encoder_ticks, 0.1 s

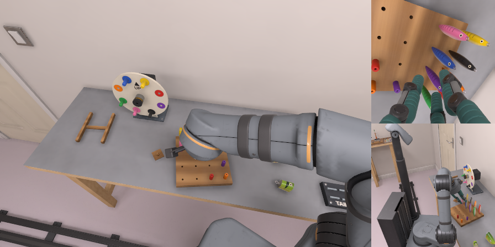R joints 21 -117 16 102 -49 68 88, 295 331 143, 42 17 -89, -11 98 14, 29. Torso joints 722. Base. Camera 2 209 668, 51 33 -79, 55 -84 0
2286,719,2235,3203,1488,2819,3052,29,722,0,0,2048

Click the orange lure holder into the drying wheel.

2326,807,2206,3252,1687,2782,2850,29,722,0,0,2048
